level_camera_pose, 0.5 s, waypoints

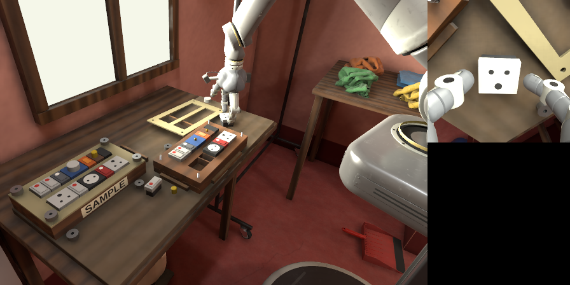R 85 500 926, -1 100 3, -22 -3 98, 58, tips 0 -42 175, 30 124 157, 0 40 178, -30 124 157. Camera 566, 4 57 82, 100 -7 0
R521625482499600503478497598058t500500500i500500500m500500500r500500500

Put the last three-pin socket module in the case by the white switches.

R521627481500600504479496598055t500503500i500501499m500496500
